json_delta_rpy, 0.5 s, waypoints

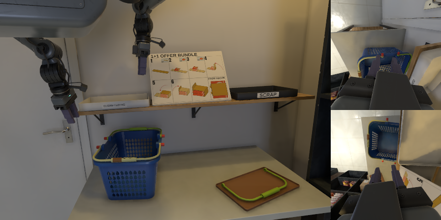R 330 -358 1344, -9 15 -98, 99 -13 -11, 32. L 361 -45 1169, 30 -19 -93, 81 -46 35, 32. Base. Camera -545 -73 1372, 89 -40 -23, -42 -91 -5

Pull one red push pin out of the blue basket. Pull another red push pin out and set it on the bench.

{"right": {"position": {"x": -42.0, "y": -25.8, "z": -65.1}, "rotation": {"roll": -1.3, "pitch": -1.9, "yaw": 33.6}}, "left": {"position": {"x": -3.8, "y": -68.7, "z": -106.5}, "rotation": {"roll": 1.2, "pitch": 0.1, "yaw": 4.2}}, "base": {"forward": 0.0, "left": -0.2, "turn_left": 0.0}}
